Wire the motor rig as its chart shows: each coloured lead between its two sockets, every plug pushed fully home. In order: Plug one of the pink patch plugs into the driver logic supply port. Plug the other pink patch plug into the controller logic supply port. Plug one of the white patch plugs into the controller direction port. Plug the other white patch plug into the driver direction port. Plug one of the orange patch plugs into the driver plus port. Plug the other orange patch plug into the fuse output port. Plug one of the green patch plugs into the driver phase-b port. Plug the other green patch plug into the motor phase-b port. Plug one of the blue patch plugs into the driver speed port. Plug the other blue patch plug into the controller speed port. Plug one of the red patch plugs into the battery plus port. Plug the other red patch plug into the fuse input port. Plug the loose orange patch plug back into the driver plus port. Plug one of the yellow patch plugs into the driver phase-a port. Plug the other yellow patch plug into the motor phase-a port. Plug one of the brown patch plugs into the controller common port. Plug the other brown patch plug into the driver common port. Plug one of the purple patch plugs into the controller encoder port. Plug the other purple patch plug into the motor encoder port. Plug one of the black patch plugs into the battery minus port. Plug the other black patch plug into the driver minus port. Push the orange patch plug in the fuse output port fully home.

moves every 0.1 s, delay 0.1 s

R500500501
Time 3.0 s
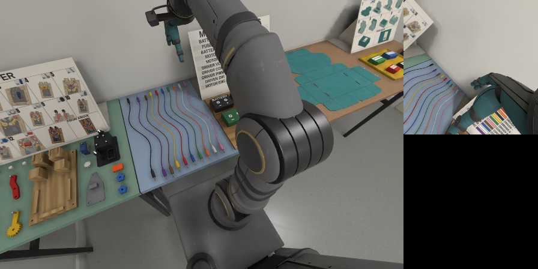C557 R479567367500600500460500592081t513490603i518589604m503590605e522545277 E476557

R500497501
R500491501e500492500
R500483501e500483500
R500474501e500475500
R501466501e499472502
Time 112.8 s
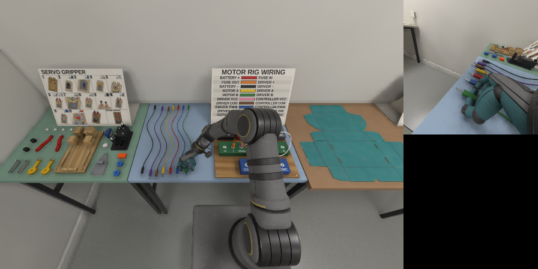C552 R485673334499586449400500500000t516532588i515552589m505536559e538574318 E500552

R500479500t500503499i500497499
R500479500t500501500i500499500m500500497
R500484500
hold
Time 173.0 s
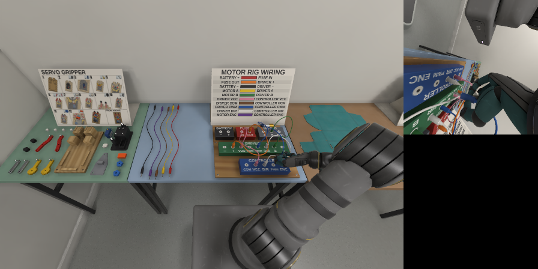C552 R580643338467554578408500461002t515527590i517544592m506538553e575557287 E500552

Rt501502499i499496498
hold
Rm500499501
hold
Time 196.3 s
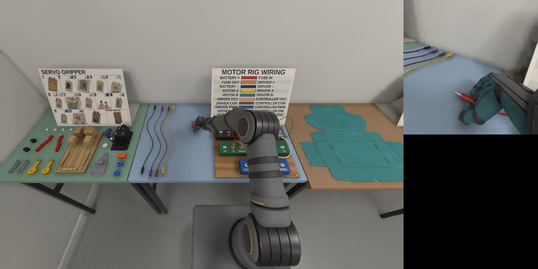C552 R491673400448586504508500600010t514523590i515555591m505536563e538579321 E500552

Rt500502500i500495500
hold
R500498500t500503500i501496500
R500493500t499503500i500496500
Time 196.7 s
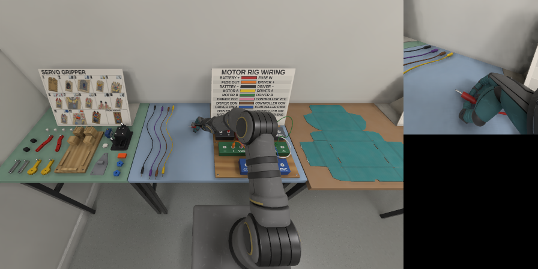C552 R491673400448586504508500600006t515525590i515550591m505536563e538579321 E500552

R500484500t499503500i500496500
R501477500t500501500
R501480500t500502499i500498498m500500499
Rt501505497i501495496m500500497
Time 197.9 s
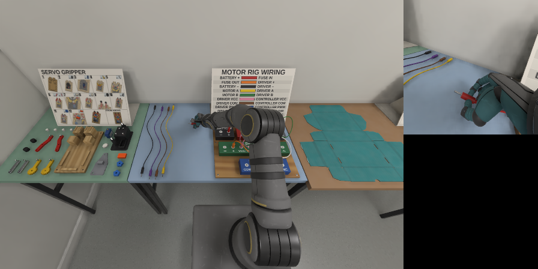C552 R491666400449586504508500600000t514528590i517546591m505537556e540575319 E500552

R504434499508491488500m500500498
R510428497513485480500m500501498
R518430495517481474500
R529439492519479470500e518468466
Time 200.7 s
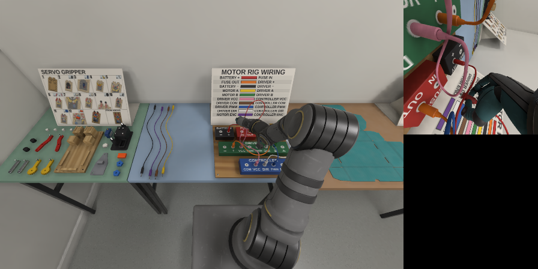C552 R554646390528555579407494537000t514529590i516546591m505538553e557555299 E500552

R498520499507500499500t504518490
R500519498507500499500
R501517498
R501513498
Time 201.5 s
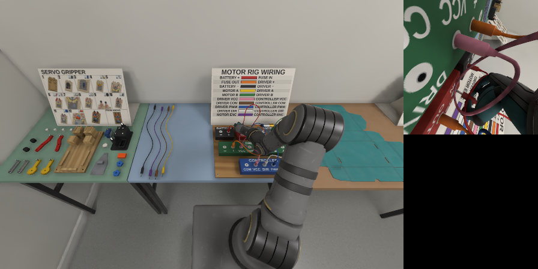C552 R554654389528547583407491536000t515529590i516546591m505538553e559562306 E500552

R502505497
R501506496
R501507494
R500507494
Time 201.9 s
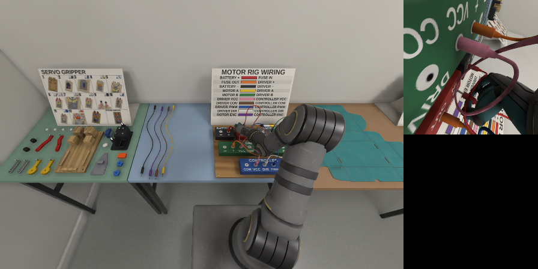C552 R554654388528547584407491536000t515529590i516547591m505538553e560562306 E500552

R501507495
hold
hold
hold
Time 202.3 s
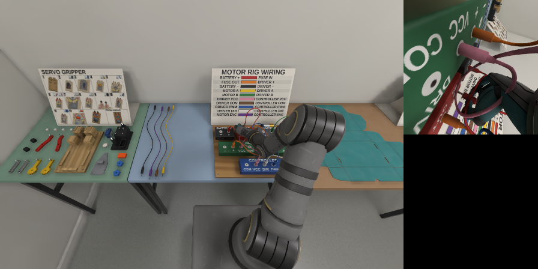C552 R554654387528547584407491536000t514529589i515547592m505538553e560562306 E500552

R501503499
R501500499
R501498499
R501496499
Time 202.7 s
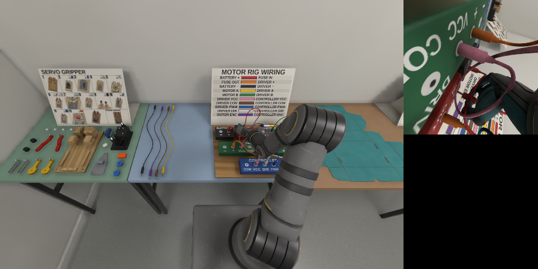C552 R554654387528547583407491537000t515529589i515547592m505538553e559561305 E500552

R501496499
hold
hold
hold
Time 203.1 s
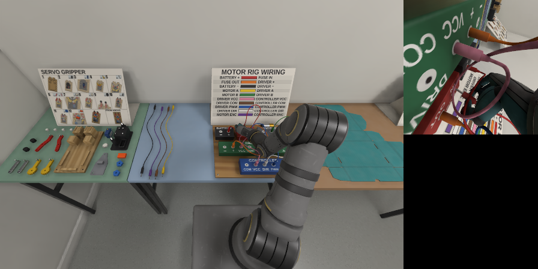C552 R554653386528548583407491537000t516529590i516547592m505538553e559560304 E500552

hold
R503499503
R506499505
R506500505
R504501503
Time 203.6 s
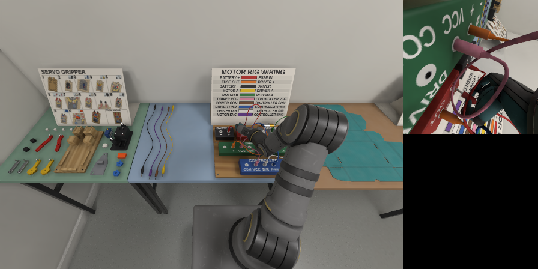C552 R555653387528548583407491536000t516529590i516547592m505538553e559561304 E500552

R502503501
R500504500
R498505498
R496505497
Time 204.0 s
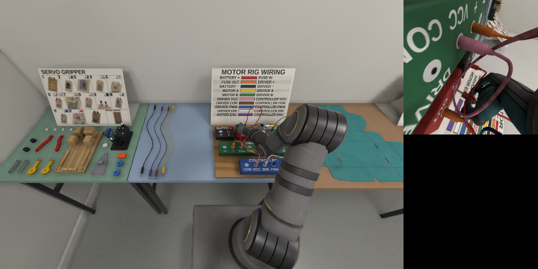C552 R556654387528548583407491537000t516529590i516547592m505538553e560561305 E500552

R497504497
R498503498
hold
hold
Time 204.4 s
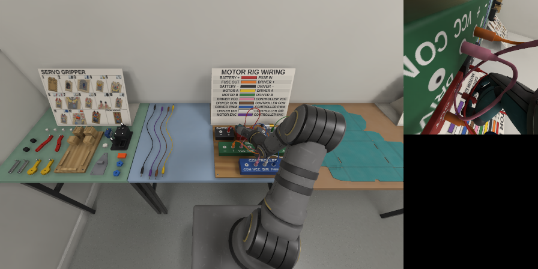C552 R555655387528547583407491537000t515529590i516547592m505538553e560562305 E500552

hold
R501498502
R502496503
R503495504
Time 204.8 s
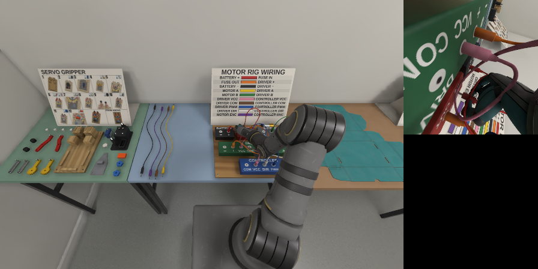C552 R555655387528548583407491536000t515529590i516547592m505538553e560562305 E500552

R503496502
R508498498
R514499493
R520500489
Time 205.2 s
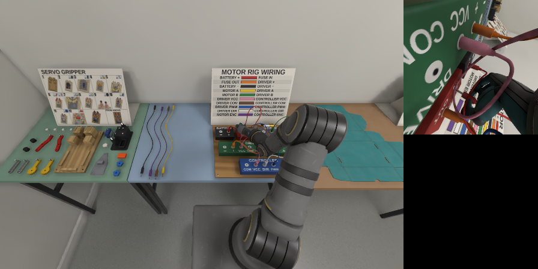C552 R556654387528548583407491536000t515529589i516547592m505538553e560561305 E500552

R522500488
R517500491
R509500496
R498500502
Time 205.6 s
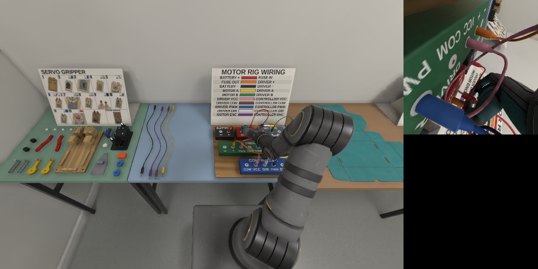C552 R562654384528547583407491537000t515529589i516547592m505538553e562561303 E500552

R490499506
R484499509
R483499510
R485498509
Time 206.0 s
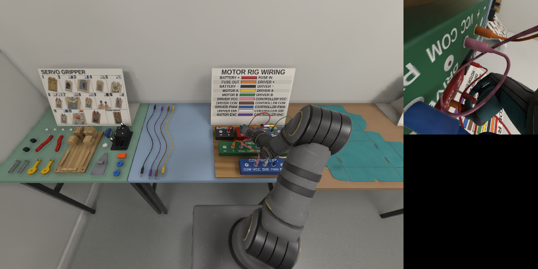C552 R559653386528548583407491537000t515529589i516547592m505538553e561561304 E500552

R489498507
R494498504
hold
hold
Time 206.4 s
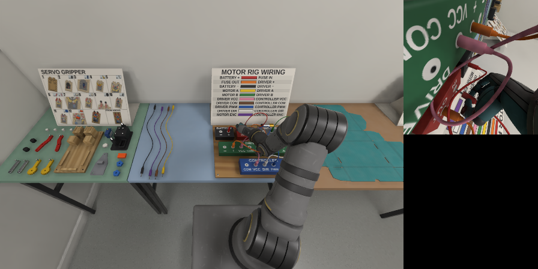C552 R556653387528548583407491537000t515529589i516547592m505538553e560561305 E500552

hold
hold
R500493500
R500487499
R500485499
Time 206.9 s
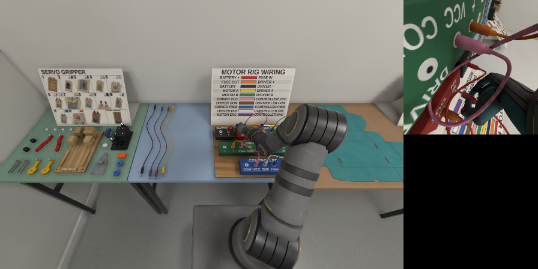C552 R556652387528548583407491537000t515529589i516547592m505538553e559561304 E500552

R500488498
R501494498
R501499497
R501506498
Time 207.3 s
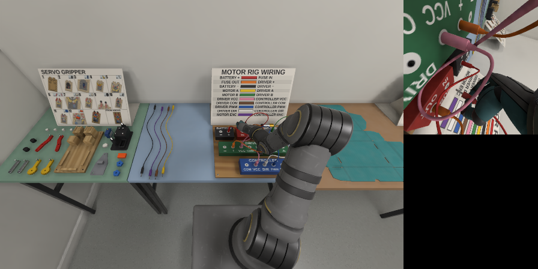C552 R556649387528548583407491536000t515529589i516547592m505538553e558558302 E500552

R501511499
R501513500
R500512502
R498508510497500501500
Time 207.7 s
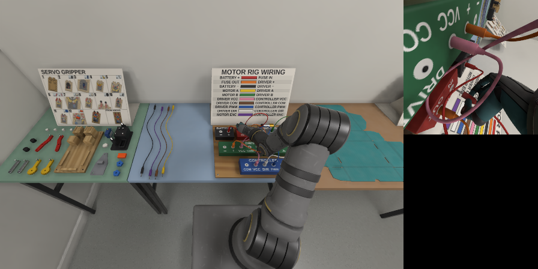C552 R556652387528548583407491537000t515529589i516547592m505538553e559560304 E500552

R496504520493500503500
R494502529489500504500
R493501533487500505500
R493500534489500504500
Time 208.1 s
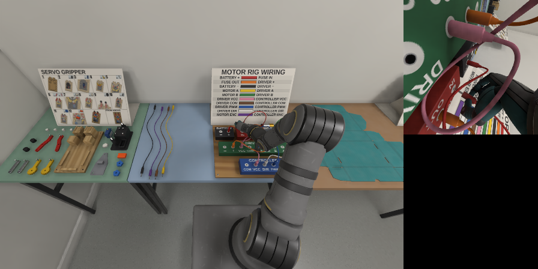C552 R554654394526556579408491537000t515529589i516547592m505538553e559562306 E500552

R494500531492500502500
R496499523
R497500511
R501499493501500500500
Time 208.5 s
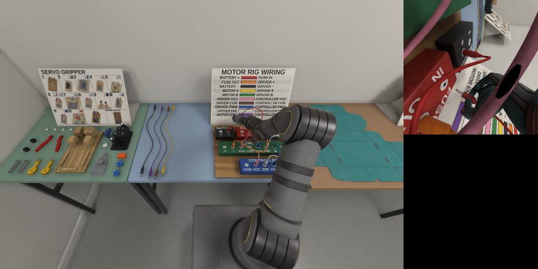C552 R553654401525562575408492538000t515529589i516547592m505538553e559565308 E500552

R505498477504500499500
R508498467509500497500
R508498464512500496500
R507498468512500496500
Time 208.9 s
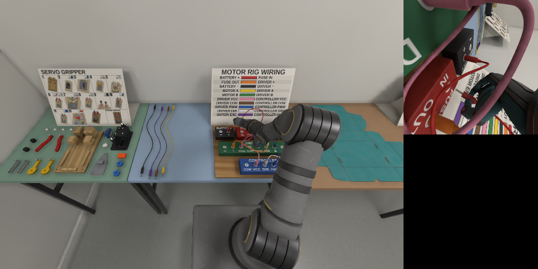C552 R554654395526557578407492537000t515529589i516547592m505538553e559563307 E500552

R506498476510501496500
R505497485
hold
hold
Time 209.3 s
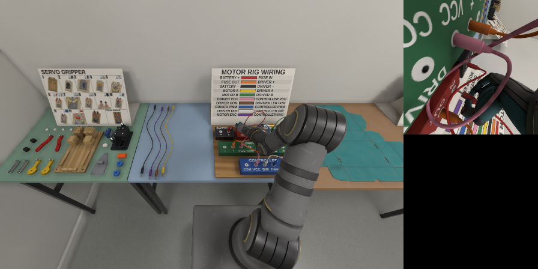C552 R555653387529548583407491537000t515529589i516547592m505538553e559561304 E500552

R501500499501500500500
R500500500
hold
hold
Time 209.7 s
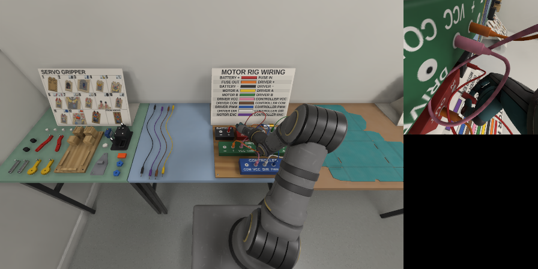C552 R556653387529547583407491537000t515529589i516547592m505538553e559561304 E500552

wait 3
R499500501
hold
hold
R500500500
hold
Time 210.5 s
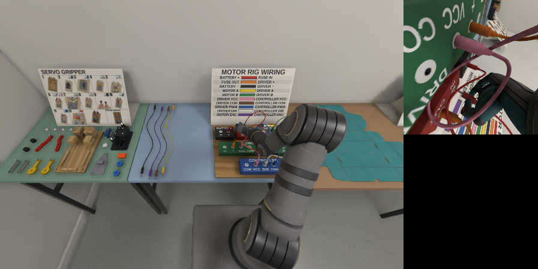C552 R555653387529547583407491537000t515529589i516547592m505538553e559561305 E500552

hold
R501501500
R502503501499499500500
R500503510495499502500
R498502520491500503500
R495501528488500504500
R494501531487500504500
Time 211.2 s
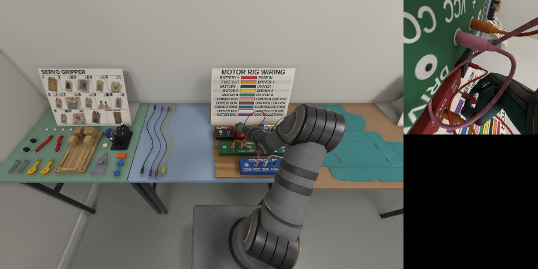C552 R555654390527551582407491536000t515529589i516547592m505538553e559562305 E500552

R494500531490500504500
R494500529493500502500
R496499521
R498499510
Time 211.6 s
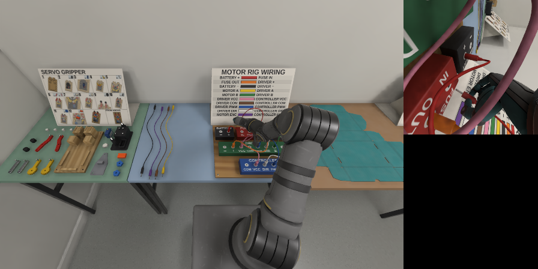C552 R553654399525561575408492537000t515529589i516547592m505538553e559564308 E500552

R502498493502500500500
R505498477505500499500
R507499467509500497500
R508498463512500496500
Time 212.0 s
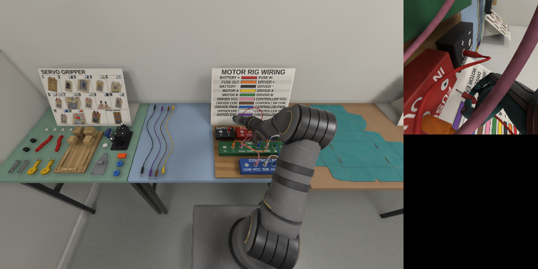C552 R553654399525561575408492537000t515529589i516547592m505538553e559564308 E500552

R507498468512501496500
R506497476510501496500
R504498486
R503499493
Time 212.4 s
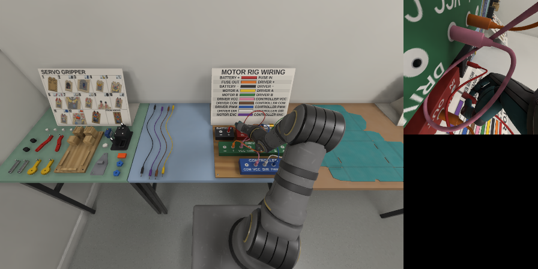C552 R555653389528550582407491537000t515529589i516547592m505538553e559561305 E500552

hold
R501500499501500500500
hold
hold
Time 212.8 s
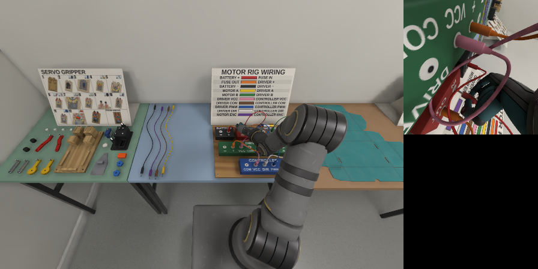C552 R556653387529547583407492537000t515529589i516547592m505538553e559561305 E500552

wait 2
R499500500
hold
R499501500
R500502500
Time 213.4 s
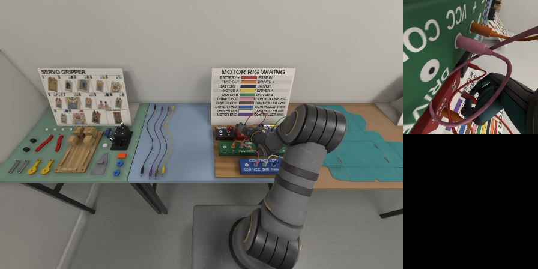C552 R556653387529547583407491537000t515529589i516547592m505538553e559561305 E500552

R500504500
R498505499
R497506497
hold
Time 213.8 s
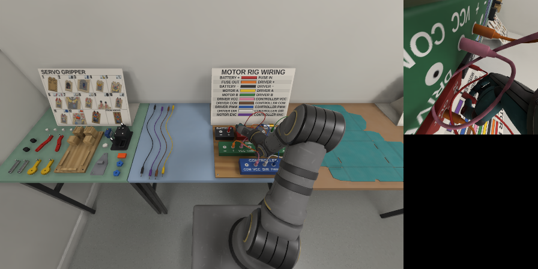C552 R555654387529547584407491537000t515529589i516547592m505538553e559562305 E500552

hold
hold
hold
R499503500494498501500
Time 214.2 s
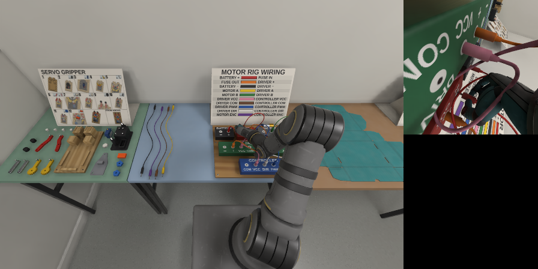C552 R555655386529547584407491537000t514529590i515547592m505538553e559562306 E500552

R499506500488497501500
R499509500483496501500
R500511500482497501500
R500512500486498501500
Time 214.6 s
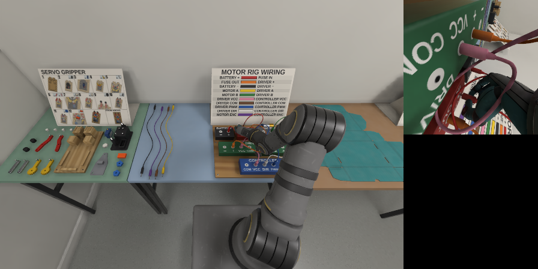C552 R554657386525558577406495534000t513529590i515547592m505538553e559561305 E500552

R500515500
hold
hold
R500508500
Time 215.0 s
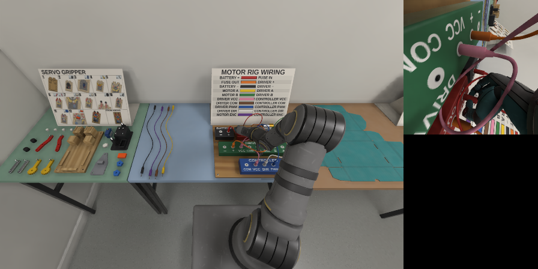C552 R554659387524564573406497534000t512529589i515547592m505538553e559561306 E500552

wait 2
R500506500499498499500t505516492i504484489
R501503500499496499500t504507497i502494495m500499504
R501501500499494500500t503496502i500505499m500501506
R501500500499494500500t503493502i499510500m500499508
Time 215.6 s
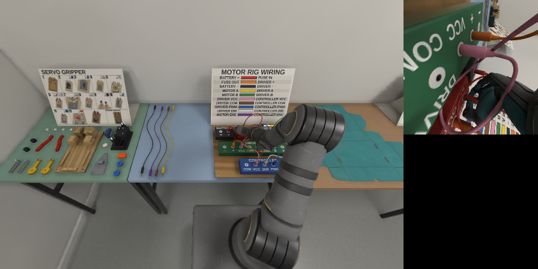C552 R553662385523564573405497532001t512529589i516548591m505537554e557564304 E500552

R500499501500497500500t502492502i498510500m500500508
R501499501500501500500i498509501m500499507
R501499502500505500500t500498500i499503500m500501507
R500499501500506500500m499501505
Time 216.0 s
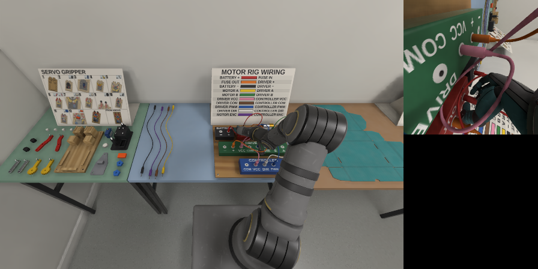C552 R554659386520564574404497528012t514522591i514557591m506536560e560561305 E500552

R498494498i500498500m499501505
R497488493m499501505
R495472487
R492456482498500500500i500499500m501500500
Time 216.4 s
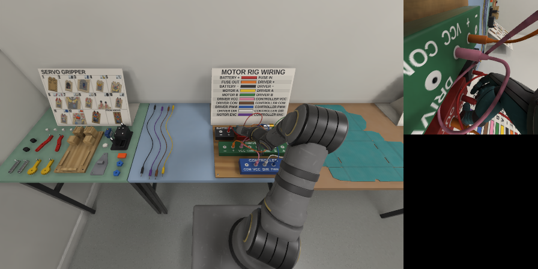C552 R554657385524564573406497533013t514522591i514557592m505536565e558558302 E500552

R479445478492499501500
R464443475485497502500m500500498
R446452471479495503500m500500498
R434464468474495504500m500500498
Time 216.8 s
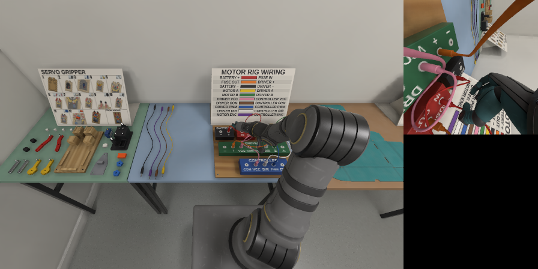C552 R546641377521571567405499531012t514522591i514557592m505537564e550547286 E500552

R425475467470494505500
R421482466468494505500
R420486465465493504500
R417487459463494503500
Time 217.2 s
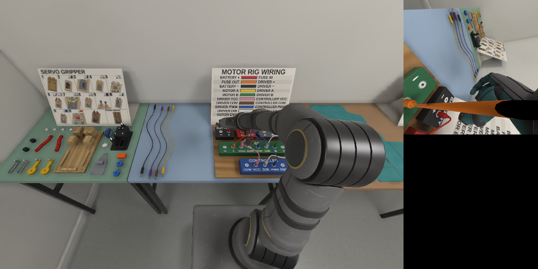C552 R524636369510588546403499522012t514522591i514556592m505536563e545545281 E500552

R499497494501500500500
R515500503509502496500
hold
hold
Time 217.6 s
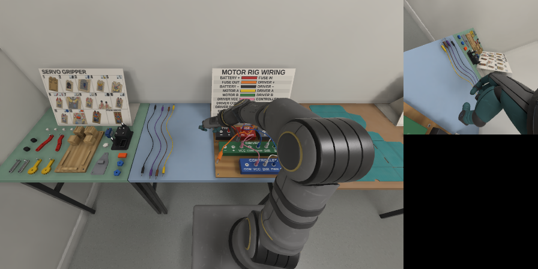C552 R512636362503594534402497519012t514522591i514556592m505536563e542548281 E500552

hold
hold
hold
hold
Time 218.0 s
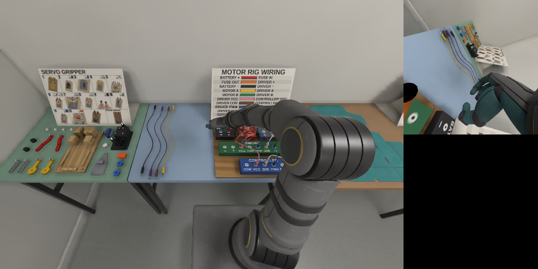C552 R518636366504593537403496522012t514522591i514556592m505536563e545545283 E500552

hold
hold
hold
hold
